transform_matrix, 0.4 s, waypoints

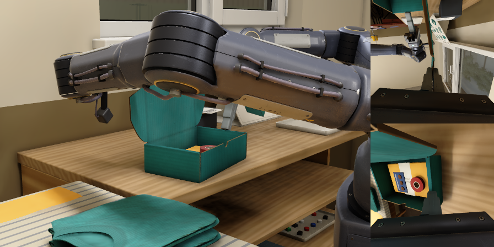R 504 -105 76, 0 45 -89, 1 -89 -45, 0. L 587 105 233, 0 -100 0, 99 0 17, 2. Base. Camera -40 959 326, 52 -83 -20, -85 -53 1
right matrix: 1.000 0.008 0.000 0.504 0.007 -0.892 0.452 -0.105 0.004 -0.452 -0.892 0.076; gripper: 0.000
left matrix: 0.172 0.985 0.004 0.587 -0.004 0.004 -1.000 0.105 -0.985 0.172 0.005 0.233; gripper: 0.002
base: 0.000 0.000 0.000

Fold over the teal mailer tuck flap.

right matrix: 1.000 0.003 -0.004 0.503 0.005 -0.900 0.437 -0.107 -0.002 -0.437 -0.900 0.068
left matrix: 0.804 0.595 0.010 0.564 0.006 0.010 -1.000 0.104 -0.595 0.804 0.005 0.219; gripper: 0.000
